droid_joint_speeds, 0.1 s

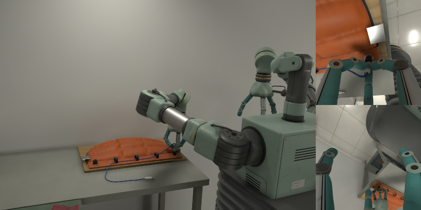R joints 112 27 -62 124 -103 137 146, 295 -106 257, 0 0 -100, 0 100 0, 142, tips 0 -82 147, 71 41 147, -71 41 147. L joints 103 25 -105 85 -112 104 -52, 547 142 51, -2 8 -100, 20 -98 -8, 6, tips 0 10 131, 10 -6 131, -10 -5 131. Torso joints 208. Base. Camera -678 777 607, 89 -39 -24, -40 -92 3

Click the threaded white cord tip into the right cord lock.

[0.00, 0.00, 0.00, 0.00, 0.00, 0.00, 0.00, 0.00, 0.000, 0.000, 0.000, 0.000, 0.000, 0.000, 0.000, 0.000, 0.000, -0.04, 0.00, 0.00, 0.00, -0.02, -0.03, 0.02, 0.92, 0.000, -0.020, -0.010, -0.020, 0.010, -0.020, 0.020, 0.010, -0.020, 0.000, 0.000, 0.000, 0.00]
